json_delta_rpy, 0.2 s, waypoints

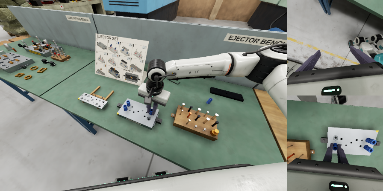R 417 -84 49, 1 1 -100, 57 82 1, 18. L 229 531 225, 0 0 -100, 0 -100 0, 128. Base. Head -7 49. Camera 147 -9 495, 65 -8 -75, -12 -99 0

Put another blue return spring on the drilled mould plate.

{"right": {"position": {"x": 0.0, "y": 0.0, "z": -1.0}, "rotation": {"roll": -0.5, "pitch": -0.4, "yaw": 0.0}, "grip": 0.25}, "left": {"position": {"x": 0.2, "y": 0.0, "z": 0.0}}, "base": {"forward": -0.2, "left": 0.1, "turn_left": 0.0}, "head": {"pan": 0.6, "tilt": -0.2}}
